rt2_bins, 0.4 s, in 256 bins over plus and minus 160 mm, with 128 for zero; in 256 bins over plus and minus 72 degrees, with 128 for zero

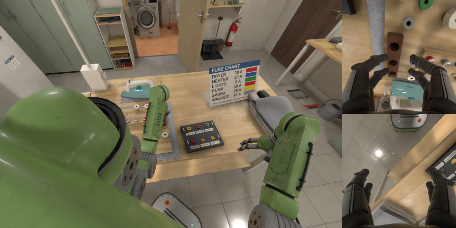R 511 -137 158, 0 0 -100, 0 100 0, 126, tips 18 -74 147, 18 74 147, -18 74 147, -18 -74 147. L 457 416 91, 17 24 -96, -82 57 -1, 47, tips 18 31 147, 18 -32 146, -18 -31 147, -18 31 147. Base. Head 37 53. Camera 92 46 768, 48 37 -80, 60 -80 0

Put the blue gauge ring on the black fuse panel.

0 128 128 128 128 128 128 0 128 128 128 128 128 128 128 128 128 128 128 128 128 188 122 127 128 108 161 128 128 128 128 128 128 128 128 128 128 128 128 128 128 128 128 128
